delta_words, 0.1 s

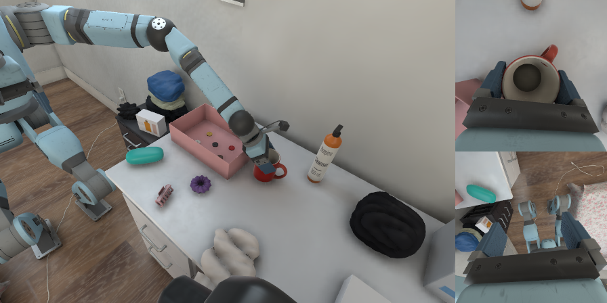R -411 308 386, 0 100 0, -65 0 -76, 94. L 170 563 530, 61 79 -8, -14 0 -99, 78. Camera 644, 4 71 71, 100 -6 0

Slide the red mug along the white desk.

R right 0 L left 1 away 1 tipaway 0 close 5
